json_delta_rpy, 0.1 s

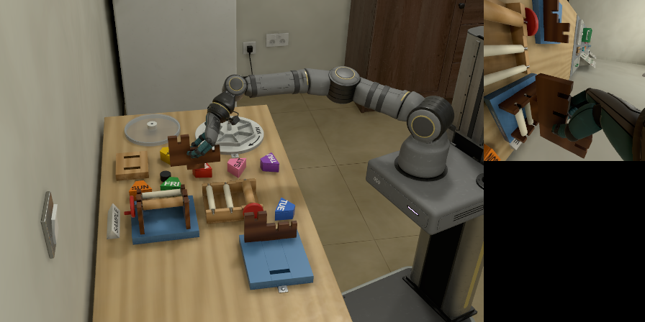R 659 -265 964, 73 -24 -64, 31 95 0, 9, tips 13 27 105, 20 49 105, 6 49 106. Base. Camera 1184 1039 1887, -38 -73 -56, -89 46 0

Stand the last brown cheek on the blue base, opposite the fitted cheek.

{"arm": {"grip": 0.00}, "base": {"forward": -7.1, "left": 13.5, "turn_left": 0.1}}
